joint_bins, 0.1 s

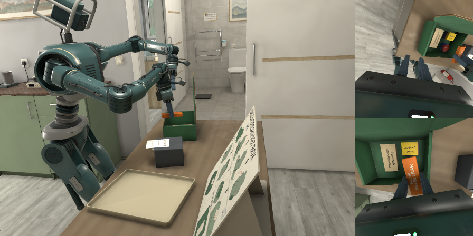R joints 69 28 -71 101 66 -97 56, 478 -88 122, 15 3 -99, 18 -98 0, 31. L joints 104 50 -106 96 -66 71 -140, 486 190 183, -1 -34 -94, 0 -94 34, 24. Torso joints 429. Base. Camera 556 -1370 522, -4 95 -31, 100 2 -6

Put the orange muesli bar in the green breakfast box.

132 110 123 108 127 130 137 51 128 128 128 128 128 128 128 56 128 128 128 128
